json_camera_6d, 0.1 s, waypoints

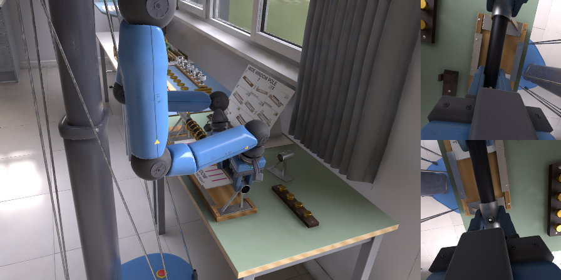R 101 146 1170, -13 75 65, 92 -14 35, 33. L 51 88 1277, 11 99 12, -92 14 -35, 27. Base. Camera 781, 4 -88 -46
{"right": {"position": [0.101, 0.146, 1.170], "rotation": [-0.356, -0.648, 0.674, 0.925, -0.141, 0.353], "gripper": 0.033}, "left": {"position": [0.051, 0.088, 1.277], "rotation": [0.367, 0.073, -0.928, -0.924, 0.141, -0.354], "gripper": 0.027}, "base": [0.000, 0.000, 0.000]}

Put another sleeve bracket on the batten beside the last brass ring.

{"right": {"position": [0.096, 0.140, 1.183], "rotation": [-0.355, -0.649, 0.673, 0.925, -0.140, 0.352], "gripper": 0.024}, "left": {"position": [0.051, 0.088, 1.277], "rotation": [0.369, 0.076, -0.926, -0.924, 0.139, -0.356], "gripper": 0.017}, "base": [0.000, 0.001, 0.000]}
